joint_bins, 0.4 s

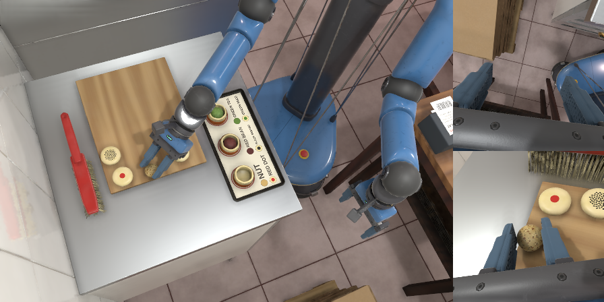R joints -9 18 75 -17 -44 -158, 713 -164 946, 78 -8 -62, -11 -99 0, 36. L joints 16 12 105 0 -109 135, 503 333 981, 12 3 -99, -49 -87 -9, 94. Torso joints 776. Base. Camera 955 122 1986, -36 -14 -92, -58 81 10

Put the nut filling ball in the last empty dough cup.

92 109 166 102 98 162 90 128 128 127 128 128 128 255 128 128 128 128
